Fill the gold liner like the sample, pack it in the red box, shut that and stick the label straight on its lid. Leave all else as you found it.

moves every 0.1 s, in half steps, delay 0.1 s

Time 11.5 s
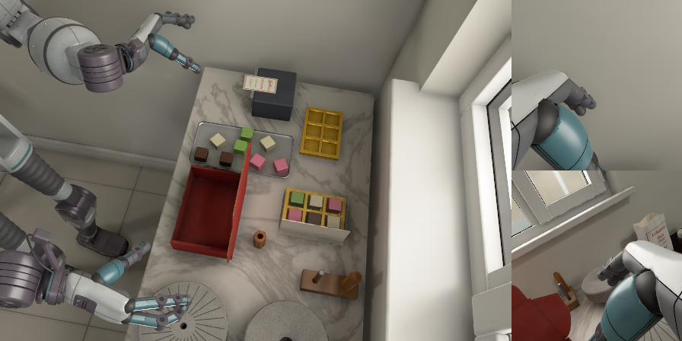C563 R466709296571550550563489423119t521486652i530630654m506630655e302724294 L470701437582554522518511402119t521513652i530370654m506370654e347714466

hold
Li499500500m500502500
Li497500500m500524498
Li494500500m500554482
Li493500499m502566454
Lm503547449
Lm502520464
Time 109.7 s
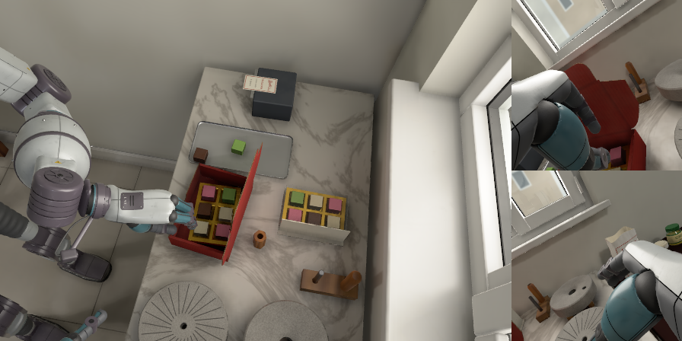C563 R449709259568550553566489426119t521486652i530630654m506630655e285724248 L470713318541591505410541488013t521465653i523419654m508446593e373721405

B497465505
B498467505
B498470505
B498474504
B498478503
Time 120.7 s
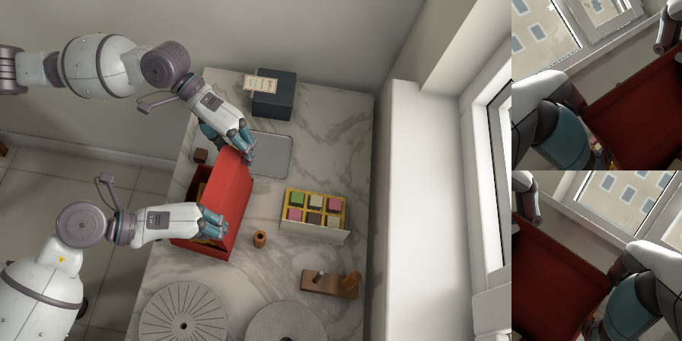C563 R488711317552585504585448500018t522531653i523585655m509555593e381695214 L501710362538587469427549548017t522469654i523416655m508446593e357706416

R472526512490478482500 L473528506499524492500t500500499
R463536515487470476500 L464538509498532488500i499500500
R461546514485462476500t500501500e472500445 L464544509498538488500
R466546509483458475500e479488440 L473544508500542488500
R478538501485456482500e494470434 L487534508501544492500
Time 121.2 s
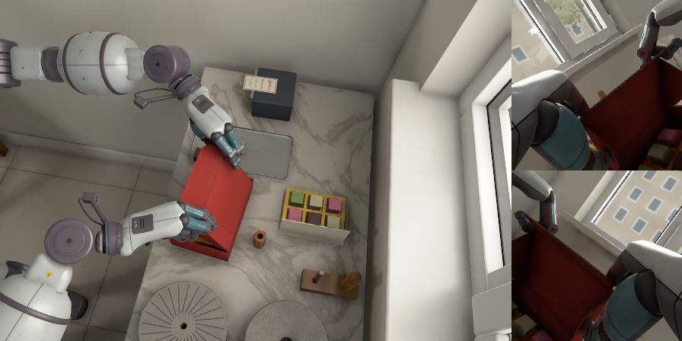C563 R481718321564576510572436526019t522531653i523585655m509555593e375696203 L494718363536584459446555564018t521469653i522415655m508446593e354704419

R486528496485456490500 L497524508503544496500
R495518493488464496500i500499500 L501514508502536498500t500497500i500503500
R497512495492474499500t500501499 L501508506502524500500t501492499i501508499m500500497
L499504504502512500500t501488497i502512497m500501496
R498500500500494500500i500498500 Lt500502500i500498500m500500501
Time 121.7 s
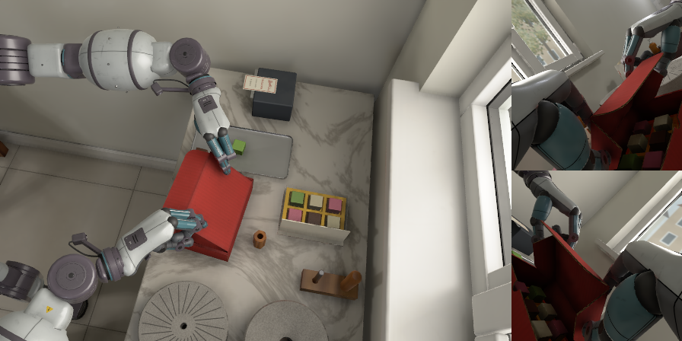C563 R478724320565573521555435552018t522532653i522586655m509555593e376688193 L492723364526583451470556577012t522465653i523419654m508446591e363701420

Ri500499500 Lt499507501i499494501
Rt500500501 Lt499509502i498491502
Lt500503501i500497500
Li500501500
L499494504498498502500i500501500
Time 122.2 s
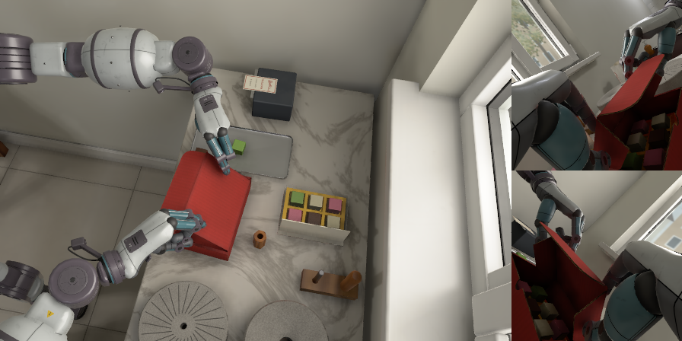C563 R478724320565573523555435553018t522531653i522585655m509555593e376688192 L492723365526583451470555578019t521470653i523414655m508446593e364701420

L497486510493496503500
L489470519485490508500
L482450524476482515500
R500500500 L475432517469476518500
L468420497465472519500
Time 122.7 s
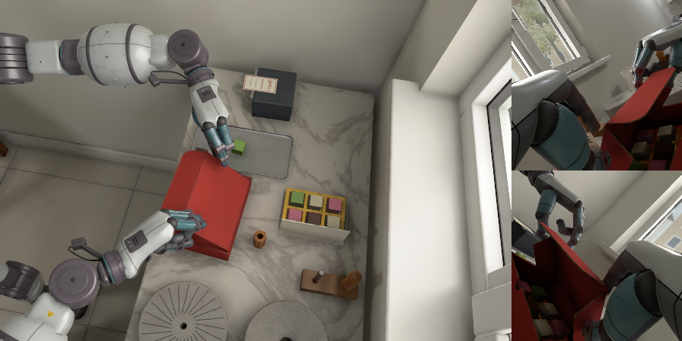C563 R478724320565573523555435553018t522532654i522585655m509555593e376688192 L490714368525578443459562567018t521469653i523415655m508446593e357702421

L460432470463472521500
L450458440465474519500
Ri500499500 L446488417467478517500
L441506404472480514500
L445516407476482513500e419534445
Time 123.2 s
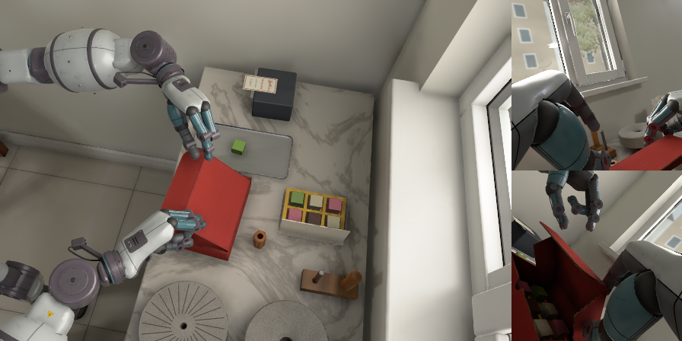C563 R478724320565573523555435553018t522532654i522585655m509555593e376688192 L478702355527564428436568536018t521469653i523415655m508446593e337711412

L452518416478484511500e428526451
L464520432485488508500e446522454
L476526446491494503500e466520458
R507500497500498502500 L488528462
R517498492501492506500i501498499 L494528473
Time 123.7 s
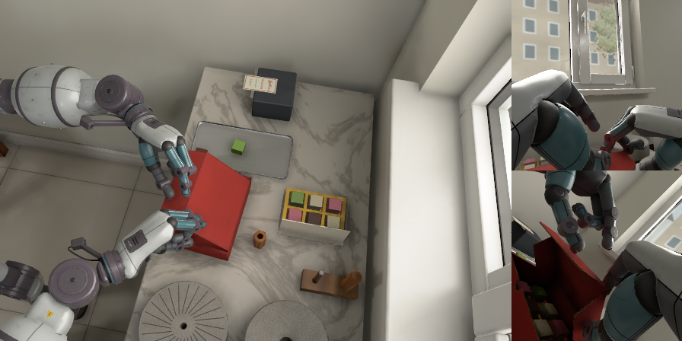C563 R478724320565573523555435553018t522532654i522585655m509555593e377687192 L468707336531556423428567519018t521469653i523415655m508446593e325716401

R537492483504482515500i500499499 L496518483
R556490474507470523500e570388464 L499514492
R571492472510462530500i500501501 L502508498500500502500
R576500481509458534500i500501501 L504508499
R574514493509456536500 L502508500
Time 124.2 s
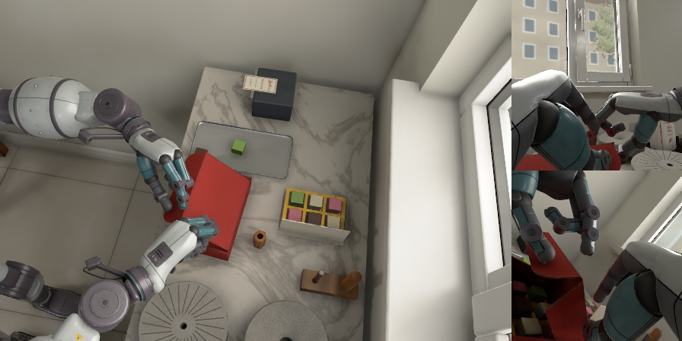C563 R489722316545580539552441561018t522532654i523584655m509555593e394662187 L468710333531555423428567519018t522468653i523415655m508446593e325717399

R575518501509456536500 L502506502t499501500
R570522506509460534500 L502506502
R559526511506466529500 L502508500
R538528514503476521500 L502506500
R513528520501488510500 L502504500
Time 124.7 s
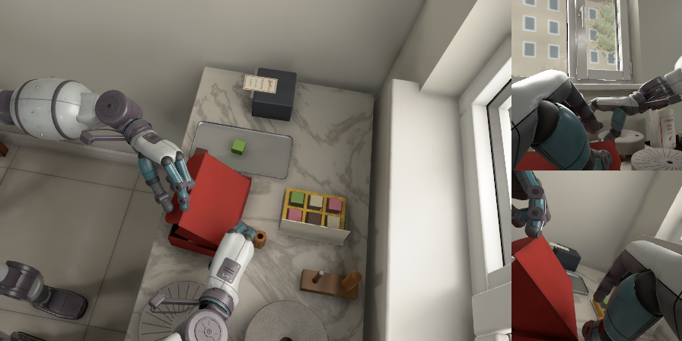C563 R504728318506584554544449574018t522532654i523585655m509555593e413645212 L468712333531556423428567519018t522468653i523415655m508446593e325717399

R495530519 L502504498
R491528517500500500500 L500504498t498501500
R494518511 L504506499
L509508497500500502500t498502500
L515512496501500504500
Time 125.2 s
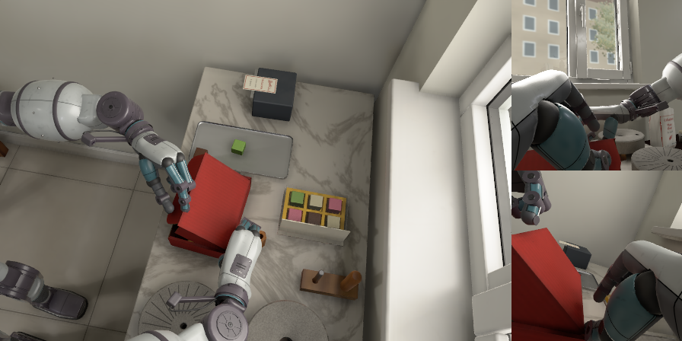C563 R504734322502584555543450575017t521532653i523585655m509555593e413649217 L469713333531556423428567519018t521469653i523415655m508446593e325718398

Rt501499500 L521516495503500509500
L521518495503500509500
L519514495501500506500t499500500
Rt502499500 L510508498
L506504499t499499500
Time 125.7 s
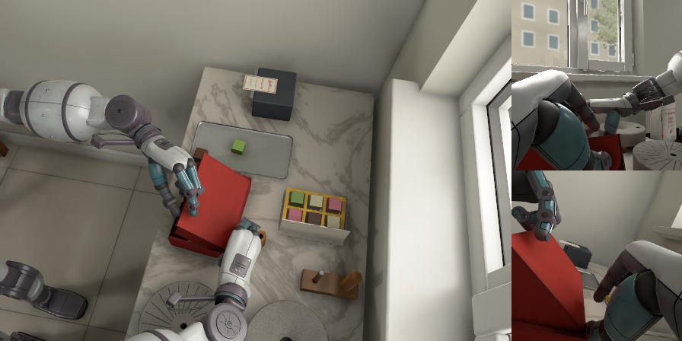C563 R504734322502584555543450575018t520532653i523585655m509555593e413649217 L473717332527558423424562520020t521470653i523415655m508446593e330717400

Rt502498500
Lt499498500
Rt503498500
L502504500501500504500t499498500
Rt503498500 L502508498502500510500t499498500m500499501
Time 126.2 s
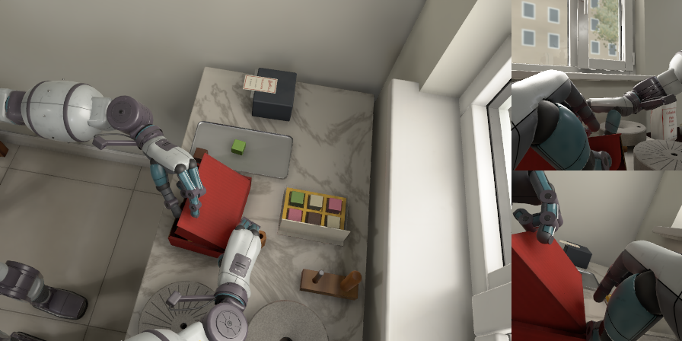C563 R504734322502584555543450575018t520532653i523585655m509555593e413649217 L473717332527559424424562520019t521470653i523415655m508446593e331717401

L504516499505500519500t499498500
L506528499507500531500
Rt504498501 L507534497510500540500
L507534497510500540500t500496499
L504528499509500532500
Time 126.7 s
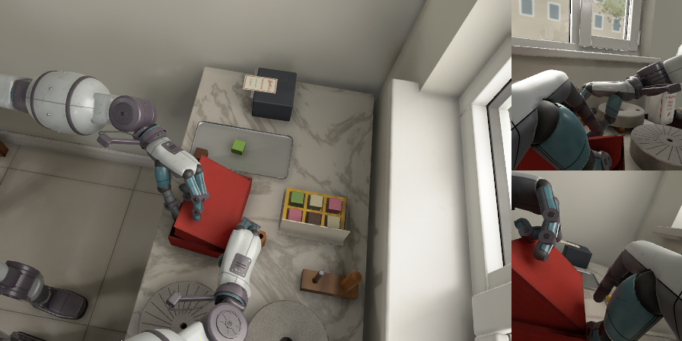C563 R504734322502584555543450575018t521531653i523585655m509555593e413649217 L473724332509569428410536524020t521470654i523415655m508445593e338710413

L500526500507500521500
L498520500502500512500
hold
Lt500495499
Lt501494499i500502499
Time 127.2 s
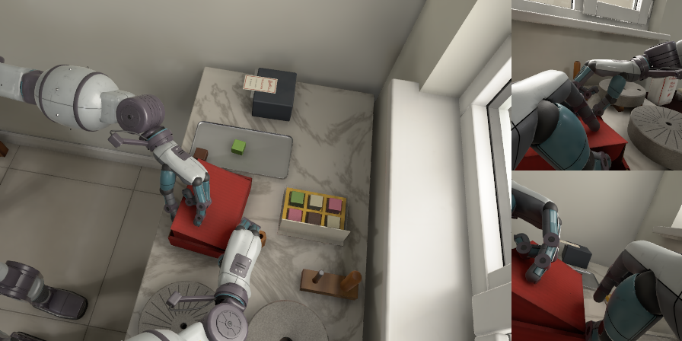C563 R504734322502584555543450575018t521531653i523585655m509555593e413649217 L473728332502571430407526525021t520471653i523414655m508445593e341708415

Li499502499
L498502500503500507500t502497499i499498499
L496502501506500515500t501501499i498494499e513494508
L494500501505500519500t502506499i498490499m500501499
L491500503505500519500t502508500i498490500
L491502503504500515500t502507500i498492500
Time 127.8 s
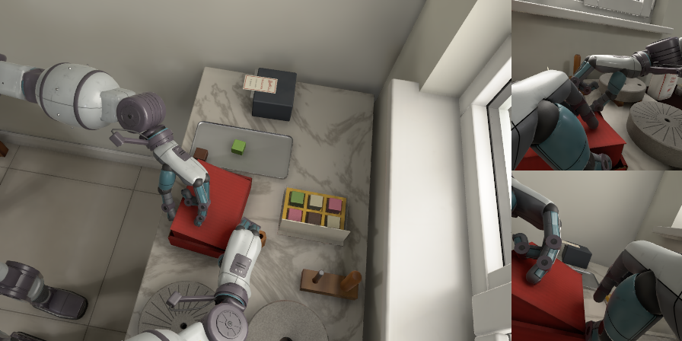C563 R504734322502584555543450575018t522531653i523585655m509555593e413649217 L471728332495573432405517525029t521475653i522406654m508445593e344707417

L490502502504500513500t500504500
L488508502502500510500i499498500
L488516502503500509500t499500500i499500500
L488524502i499502501
L492526501i500504501
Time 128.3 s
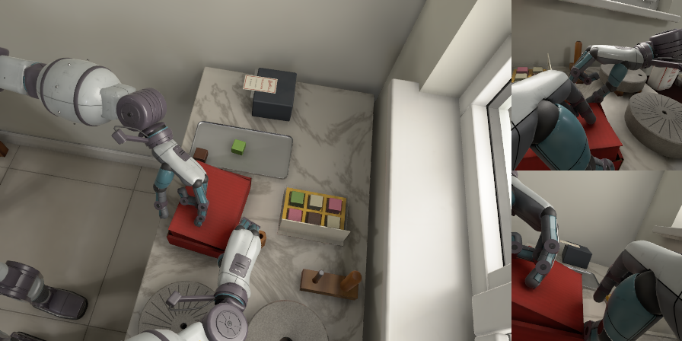C563 R503734322502584555543450575019t523530653i523585655m509555593e413649217 L468730333488574434404507525038t522481653i520398654m508446593e344706419

Rt500499500 L494524501i500505500
L498520502i500505500
Rt499500500 L498514502i500505500
L498512500i500505500
Rt499501500
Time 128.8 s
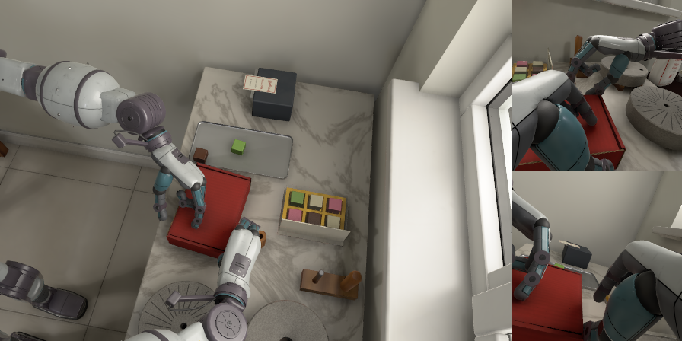C563 R503734322502584555543450575020t523530653i523585655m509555593e413650217 L468733334489574434404508525037t521480653i522401655m508446592e343706418

Rt499501500 Li499506499
Rt499501500
R504496501 L496504499t500497500i499504499
R506488499 L494494499t500494500i500507500
R502476500 L496484512504500501500t500491500i500510500
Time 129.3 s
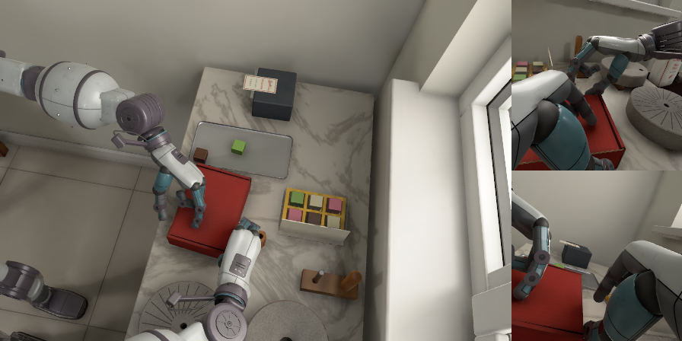C563 R504734322502584555543450575018t522531653i523585655m509555593e413649217 L467733334489574434404508525032t521478653i521404654m508446592e342706418

R494464501 L503472535505496495500t500490500i501511500
R477464507 L509470562508492487500t500499500i500503500
R459474514502502498500 L516480585513490480500t501494499i501508499m500500499
R453486515 L520490598516488476500t500502500i500501500m500500501
R464492511 L523494603516486474500t500498500i500503500e458490512
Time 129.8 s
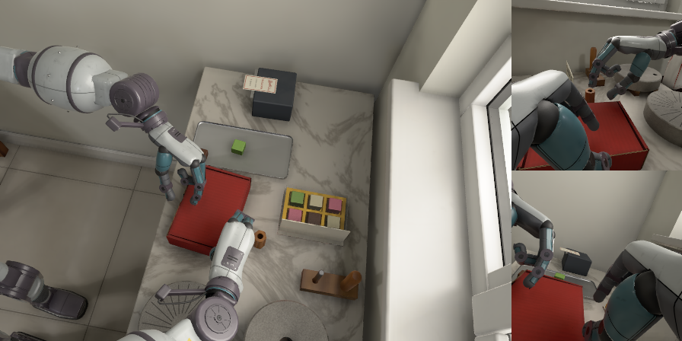C563 R497726324503583555544449574018t522531653i523585655m509555593e412644209 L470728350503580440404519520018t522469652i523416654m509446592e336701424

R483494506502500500500 L525494603514486474500t500498501i500502501e459494506
R493498503 L523496605514486474500e461494504
L523496605516486474500t500498500i500502500
R500500500 L523494603516486474500t501484496i503516496m500500497
L523494603516486474500t499499500i500501500m500499500
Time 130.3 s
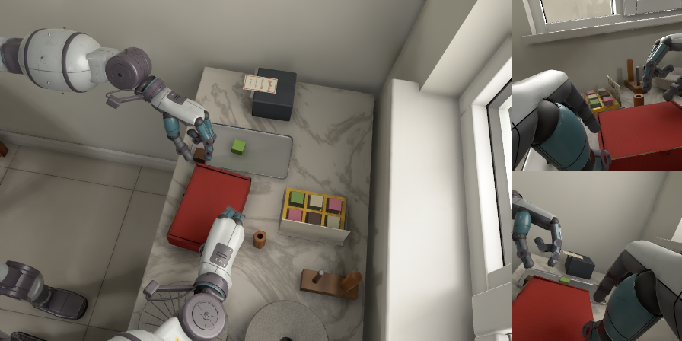C563 R495725325503583556544448574018t522531653i523585655m509555593e411644207 L478727378529583453409539512010t522464653i523421654m509446592e327699426

L523496603516486472500t499502501i499497501
L523496603516486472500
L523496603516486474500
L523496603516484474500
L523498603516484474500
